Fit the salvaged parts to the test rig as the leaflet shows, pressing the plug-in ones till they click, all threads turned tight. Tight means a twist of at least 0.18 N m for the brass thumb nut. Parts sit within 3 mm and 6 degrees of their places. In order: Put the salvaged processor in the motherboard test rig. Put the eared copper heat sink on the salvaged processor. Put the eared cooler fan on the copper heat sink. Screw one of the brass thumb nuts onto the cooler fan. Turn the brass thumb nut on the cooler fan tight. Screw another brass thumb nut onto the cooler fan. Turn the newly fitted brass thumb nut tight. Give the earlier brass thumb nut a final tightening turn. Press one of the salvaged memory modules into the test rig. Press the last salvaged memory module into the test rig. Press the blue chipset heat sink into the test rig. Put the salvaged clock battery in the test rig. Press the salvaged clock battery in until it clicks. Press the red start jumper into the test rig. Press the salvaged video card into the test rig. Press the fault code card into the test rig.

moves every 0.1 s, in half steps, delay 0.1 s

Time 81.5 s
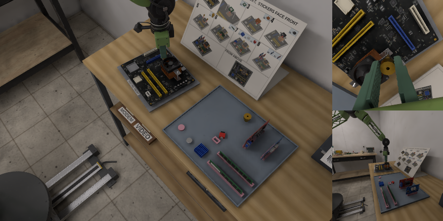C557 R481697437499600500503500600024e407554400

R507500500499578498500
R507500500499578498500
R506500499499578498500
R506500499499578498500
R506500499499580498500
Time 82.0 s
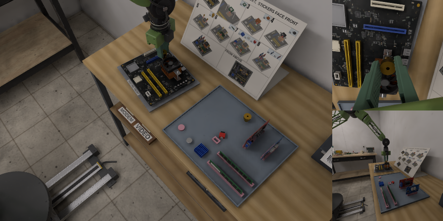C557 R481697438499600500570500571024e407554400

R506500499499580498500
R505500497499578498500
R505500497499578498500
R505500497499578498500
R504500495499578498500
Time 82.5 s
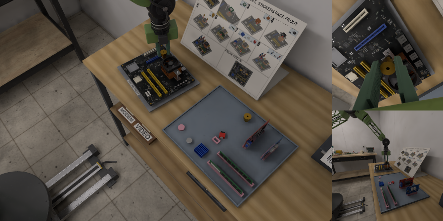C557 R481697438500600501600500503024e407554400

R502500496497578499500
R502500496498578501500
R502500496500580500500
R502500496500580500500
R501500497500568500500
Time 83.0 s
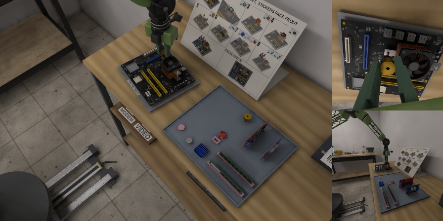C557 R482697438500600500574500433024e407554399

R501500497500538500500
hold
hold
R501500497500500500510
R501500497500500500508
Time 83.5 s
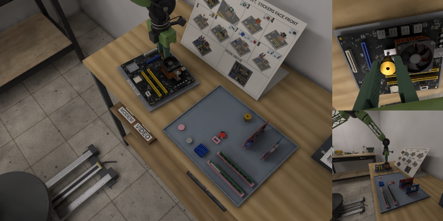C557 R482697438500600500561500421026e407554399

hold
hold
R500500500500498500500
R500500500500474500500
R500500500500442500500
R500500500500426500500
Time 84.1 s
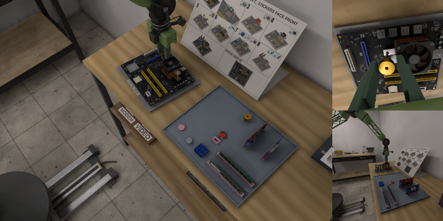C557 R482697437500600500572500431032e407554399

R500500500500422500500
R500500500500422500500
R498500501500422500500
R500500500500420500500
R500500500500420500500
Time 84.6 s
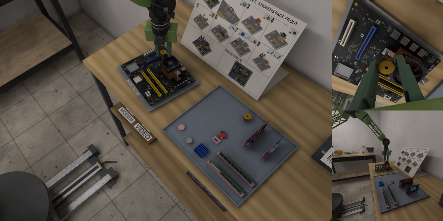C557 R482697437500600500600500499032e407554399

R500500500500422500500
R500500500500422500500
R500500500500422500500
R500500500500422500500
R500500500500422500500
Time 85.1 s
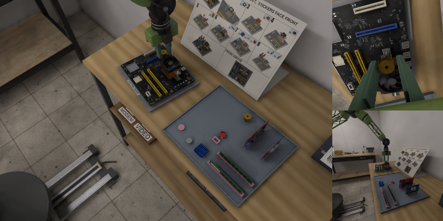C557 R482697437500600500573500568032e407554399

R500500500500422500500
R500500500500422500500
R500500500500422500500
R500500500500420500500
R500500500500420500500
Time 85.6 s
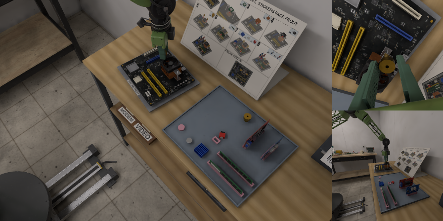C557 R482697437500600500506500600032e407554399

R500500500500422500500
R500500500500422500500
R500500500500422500500
R500500500500422500500
R500500500500422500500
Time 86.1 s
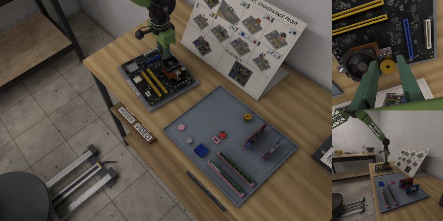C557 R482697437500600500435500576032e407554399

R500500500500422500500
R500500500500422500500
R500500500500422500500
R500500500500420500500
R500500500500420500500
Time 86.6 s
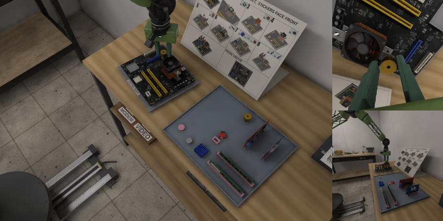C557 R482697437500600500401500510032e407554399

R500500500500422500500
R500500500500422500500
R500500500500422500500
R500500500500422500500
R500500500500422500500
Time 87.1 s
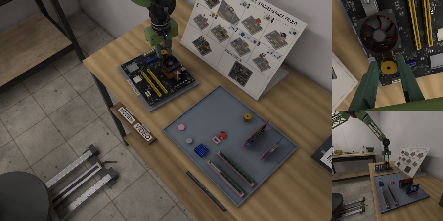C557 R482697437500600500421500439032e407554399

R500500500500422500500
R500500500500422500500
R500500500500420500500
R500500500500420500500
R500500500500426500500
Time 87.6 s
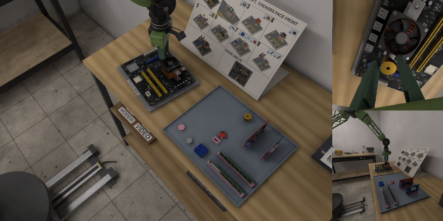C557 R482697437500600500485500401032e407554399

R500500500500452500500
hold
hold
hold
R500500500500500500468
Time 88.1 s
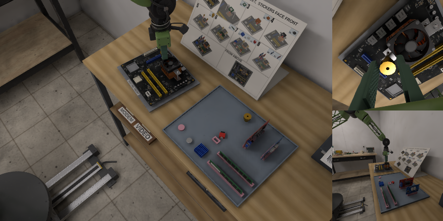C557 R482697437500600500514500401032e407554400

hold
hold
hold
hold
hold
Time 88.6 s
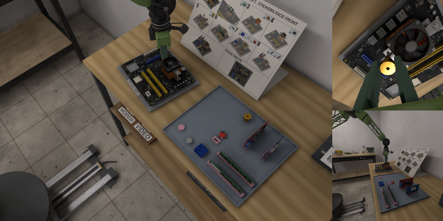C557 R482697437500600500514500401024e407554400

R500500500500516500500
R500500500500548500500
R500500500500570500500
R500500500500578500500
R500500500500580500500
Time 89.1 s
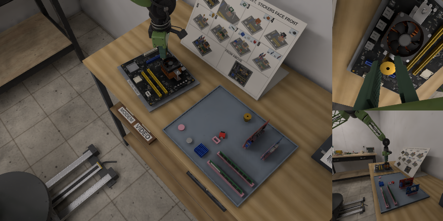C557 R482697437500600500468500405024e407554399

R500500500500578500500
R500500500500578500500
R501500502500578500500
R501500502500578500500
R501500502500580500500
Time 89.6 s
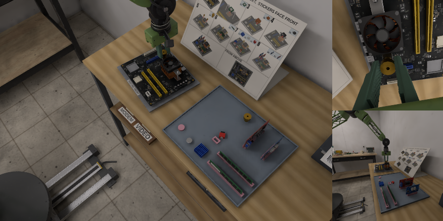C557 R482697437500600500411500454024e407554399

R501500502500580500500
R502500503500578500500
R502500503500578500500
R502500503500578500500
R504500502500578500500
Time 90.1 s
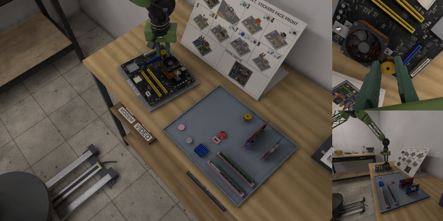C557 R481697437500600500404500528024e407554399

R504500502500580500500
R505500504500580500500
R505500504500578500500
R505500504499578498500
R505500501499578498500
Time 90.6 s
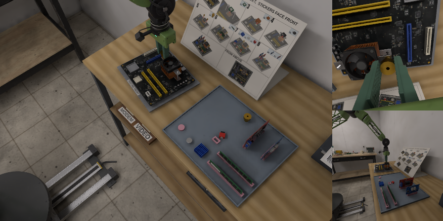C557 R481697437499600500443500582024e407554399

R505500501501580497500
R505500501501580497500
R505500501499578498500
R507500500499578498500
R507500500499578498500
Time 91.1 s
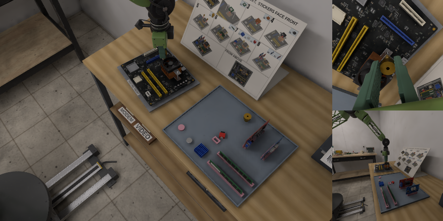C557 R481697437499600500516500599024e407554400

R506500499499578498500
R506500499499580498500
R506500499499580498500
R506500499499578498500
R505500497499578498500
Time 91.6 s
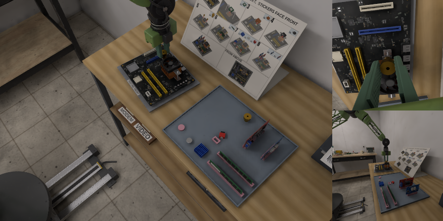C557 R481697438500600500584500554024e407554400

R505500497499578498500
R505500497499578498500
R503500498500580500500
R502500496500580500500
R502500496500578500500
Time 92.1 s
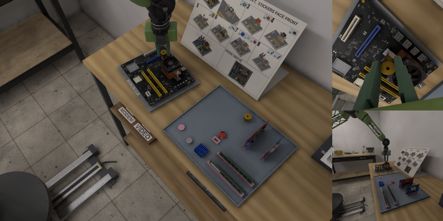C557 R482697438500600501598500481024e407554400

R502500496498578501500
R502500496498578501500
R501500497500578500500
R501500497500558500500
R501500497500526500500
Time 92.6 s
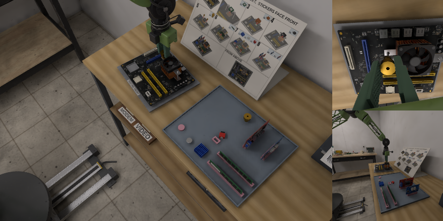C557 R482697438500600500563500422024e407554400

hold
hold
R501500497500498500510
R501500497500498500508
hold
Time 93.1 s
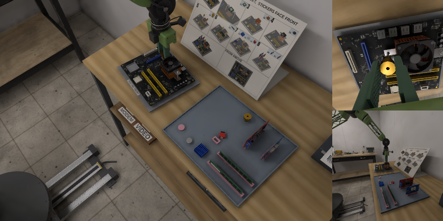C557 R482697437500600500561500421032e407554399

hold
R498500501500492500500
R500500500500462500500
R500500500500434500500
R500500500500424500500
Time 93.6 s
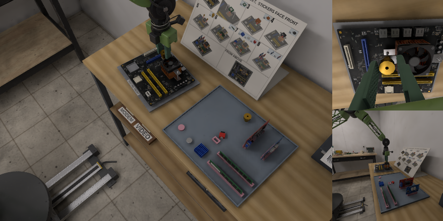C557 R482697437500600500580500440032e407554399

R500500500500422500500
R500500500500422500500
R500500500500422500500
R500500500500420500500
R500500500500420500500
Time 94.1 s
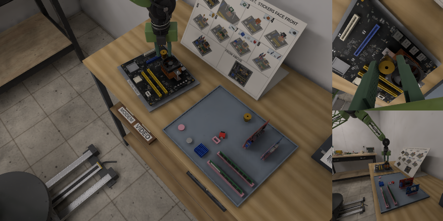C557 R482697437500600500599500512032e407554399

R500500500500422500500
R500500500500422500500
R500500500500422500500
R500500500500422500500
R500500500500422500500
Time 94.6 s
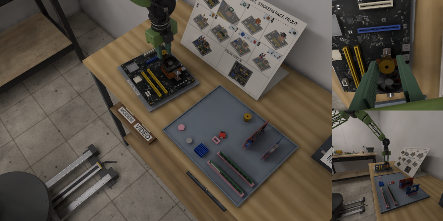C557 R482697437500600500563500577032e407554399

R500500500500422500500
R500500500500420500500
R500500500500420500500
R500500500500422500500
R500500500500422500500
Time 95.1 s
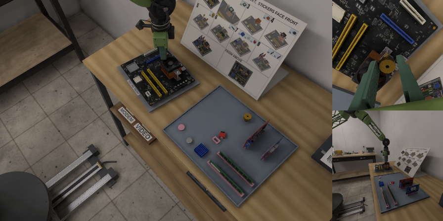C557 R482697437500600500492500600032e407554399

R500500500500422500500
R500500500500422500500
R500500500500422500500
R500500500500422500500
R500500500500422500500
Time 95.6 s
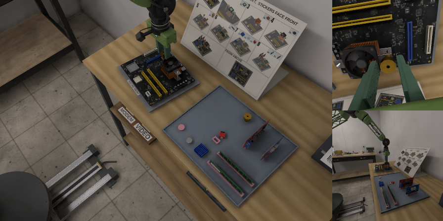C557 R482697437500600500426500567032e407554399

R500500500500422500500
R500500500500420500500
R500500500500420500500
R500500500500422500500
R500500500500422500500
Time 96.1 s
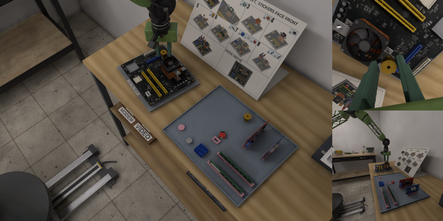C557 R482697437500600500400500497032e407554399

R500500500500422500500
R500500500500422500500
R500500500500422500500
R500500500500422500500
R500500500500422500500
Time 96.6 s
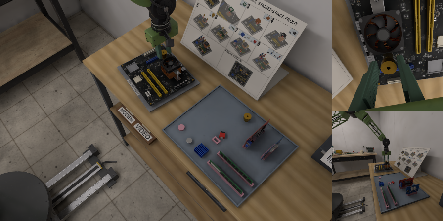C557 R482697437500600500429500429032e407554399

R500500500500422500500
R500500500500420500500
R500500500500420500500
R500500500500422500500
R500500500500434500500
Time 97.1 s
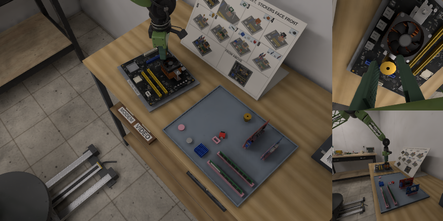C557 R482697437500600500498500400032e407554400

R500500500500466500500
hold
hold
R500500500500500500468
hold
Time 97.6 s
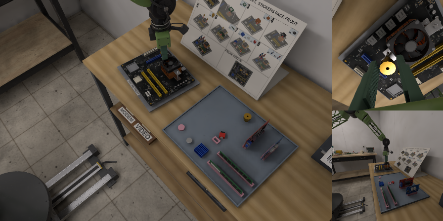C557 R482697437500600500514500401029e407554400

hold
hold
R500500500500502500500
R500500500500528500500
R500500500500560500500
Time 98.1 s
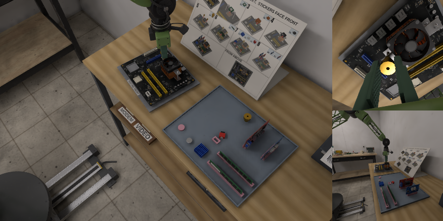C557 R482697437500600500505500400024e407554400

R500500500500574500500
R500500500500578500500
R500500500500580500500
R500500500500578500500
R501500502500578500500
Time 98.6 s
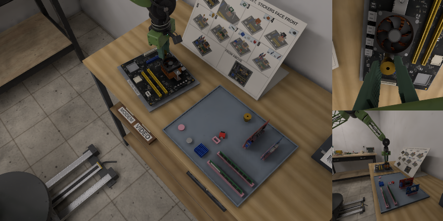C557 R482697437500600500436500423024e407554399

R501500502500578500500
R501500502500578500500
R501500502500580500500
R502500503500580500500
R502500503500578500500
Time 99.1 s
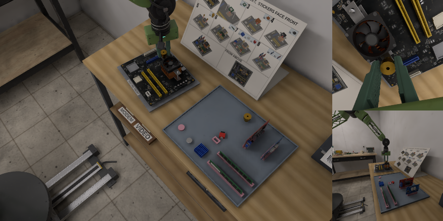C557 R482697437500600500401500489024e407554399

R502500503499578498500
R504500502500578500500
R504500502500578500500
R505500504500578500500
R505500504500580500500
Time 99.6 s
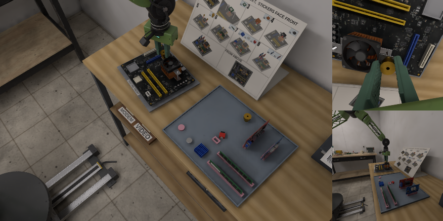C557 R481697437499600500420500560024e407554399

R505500504501580497500
R506500503501578497500
R505500501501578497500
R505500501501578497500
R505500501499578498500
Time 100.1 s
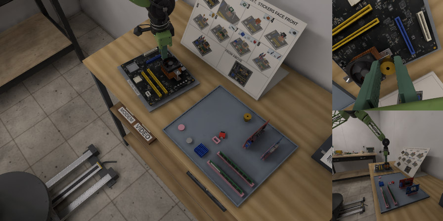C557 R481697437500600500484500599024e407554400

R505500501499580498500
R507500500499580498500
R507500500499578498500
R506500499499578498500
R506500499499578498500
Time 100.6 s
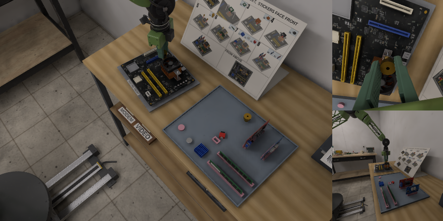C557 R481697438499600500557500582024e407554400

R506500499499578498500
R506500499499578498500
R505500497499578498500
R505500497499580498500
R505500497499580498500
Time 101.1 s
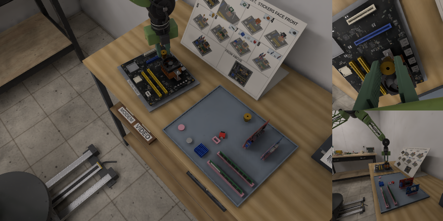C557 R481697438500600501598500520024e407554400

R503500498499578498500
R502500496500578500500
R502500496498578501500
R502500496498578501500
R502500496500578500500
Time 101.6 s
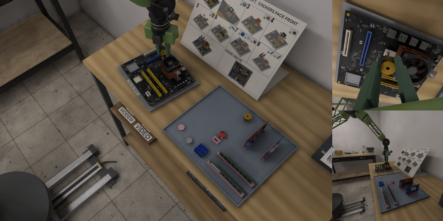C557 R482697438500600500585500447024e407554400

R501500497500574500500
R501500497500546500500
hold
hold
hold
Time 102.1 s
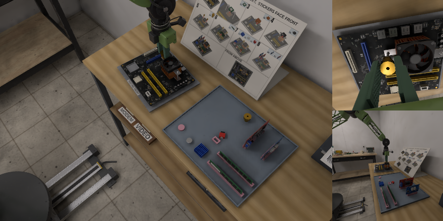C557 R482697438500600500561500421024e407554400

R501500497500500500510
R501500497500500500509
hold
hold
R500494500
R500484500
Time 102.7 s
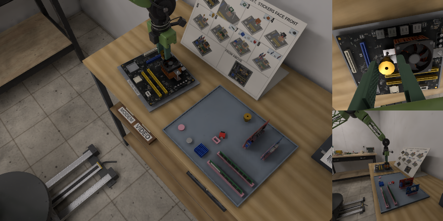C557 R482697437500600500561500421033e407554399

R500472500
R500466500
R500472500
hold
hold
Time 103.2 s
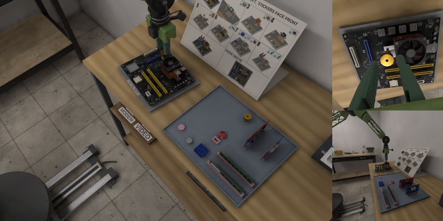C557 R482690437500600500561500421033e405550398

hold
hold
R509498492502500496503
R525498480505500492500
R549496462511498487500
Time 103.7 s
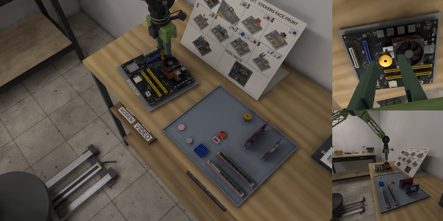C557 R484690435503600502561500421036e406549396

R571498447517498478500
R585496431521500473500
R590496428523498472500
R581496436521498476500
R568496446517500478500
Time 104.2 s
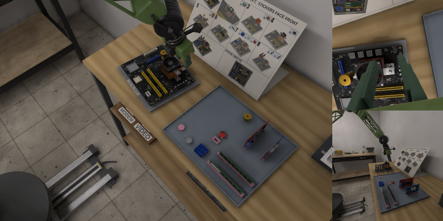C557 R506690418524595520563501422036e413549379

R561496454516500479500
R555496456515500482500
R548498460513500483500
R546496464511498484500
R546498464512498486500
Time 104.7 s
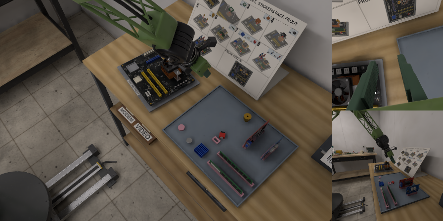C557 R521688407539586532563500423036e418551367

R548498463512500486500
R548494463512500486500
R549494464512500486500
R551496461513500483500
R560496453516498479500
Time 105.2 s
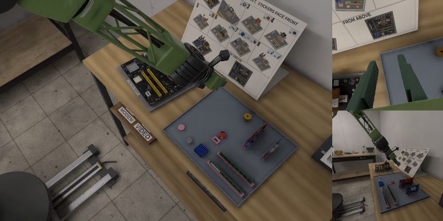C557 R534688396550576542563500423036e423557356

R572492441519498477500
R578496435521498476500
R576504436519498477500
R563520446516500479500
R543538463511500487500
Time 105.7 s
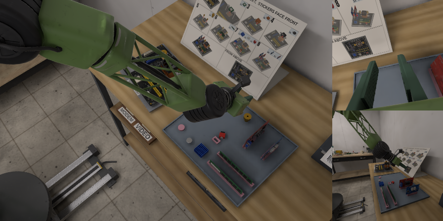C557 R553689379563556553565500424036e431572340

R524544479506500494500
R513536490
R504522495
R502508499
hold
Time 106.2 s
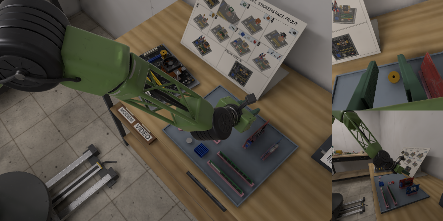C557 R557697376564553555565500424036e434581337

hold
R499516503500488500500
R499534503500474500500
R499552503500468500500
R497552502502468499500
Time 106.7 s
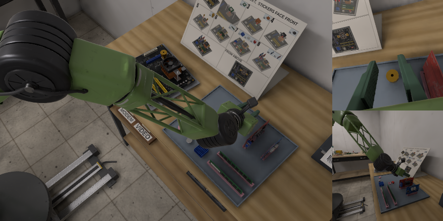C557 R557703377555554564576500435036e437591334

R497540502502478499500
R500526500
R498510501
R500504500
hold
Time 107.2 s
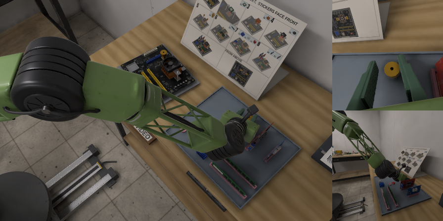C557 R556709377549553569582499442036e439599332

hold
hold
R500500500500500500464
hold
hold
